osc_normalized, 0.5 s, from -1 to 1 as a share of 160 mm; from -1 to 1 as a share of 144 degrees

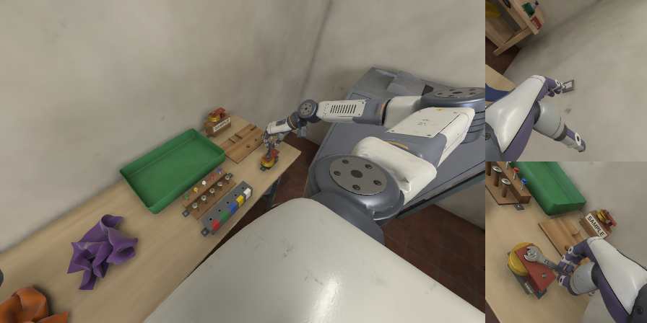R 367 -535 67, 6 3 -100, 90 44 7, 8, tips 15 35 124, 24 59 125, 5 58 125, -10 43 56, -22 42 51. L 469 481 591, 98 19 9, 16 -94 29, 96, tips 15 12 123, 21 -106 124, 4 -106 125, -13 -107 122, -28 -104 102. Base. Head -47 51. Camera 103 -56 593, 43 -47 -77, -73 -68 0

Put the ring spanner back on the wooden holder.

[0.080, -0.019, -0.001, 0.000, -0.001, 0.044, 1.00, 0.000, 0.000, 0.000, 0.000, 0.000, 0.000, 0.000, 0.000, 0.000, 0.000, 0.000, 0.000, 0.000, 0.000, 0.000, 0.000, 0.000, 0.000, 0.000, 0.000, 0.000, -1.00, 0.000, 0.000, 0.000, 0.000, 0.000, 0.000, 0.000, 0.000, 0.000, 0.000, 0.000, 0.000, 0.000, 0.000, 0.000, 0.000, 0.000, 0.000, 0.000, 0.000]
